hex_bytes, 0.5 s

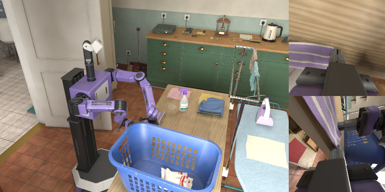R -57 1228 1437, 73 17 -66, 12 -99 -12, 3. L 54 1218 1409, 2 100 3, -34 3 -94, 5. Base. Camera 2032, 0 53 85, 100 1 0

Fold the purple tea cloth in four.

7FD80A7FE800800800FEC7FF7DE800800800800ED1800800800
